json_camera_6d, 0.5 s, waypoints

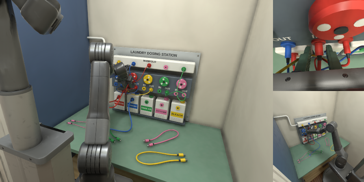R -66 -42 1232, 20 50 85, 94 16 -32, 30. Base. Camera 663, 4 -94 -35
{"arm": {"position": [-0.066, -0.042, 1.232], "rotation": [0.289, -0.854, 0.432, 0.936, 0.158, -0.315], "gripper": 0.030}, "base": [0.000, 0.000, 0.000]}

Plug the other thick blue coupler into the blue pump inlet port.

{"arm": {"position": [-0.081, -0.061, 1.177], "rotation": [0.289, -0.854, 0.433, 0.936, 0.157, -0.315], "gripper": 0.026}, "base": [0.000, 0.000, 0.000]}
